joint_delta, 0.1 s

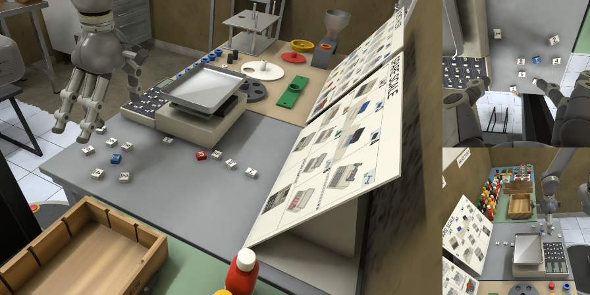R joints -52 13 -20 133 1 39 99, 376 215 104, 0 4 -100, 7 -100 -4, 96, tips 0 -67 176, 30 122 159, 0 53 178, -30 125 157. Torso joints 768. Camera 847 -178 470, -35 69 -63, 86 50 7

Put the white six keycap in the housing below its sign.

R482525492524487462543481t500509500i500502497m500488492r500500500
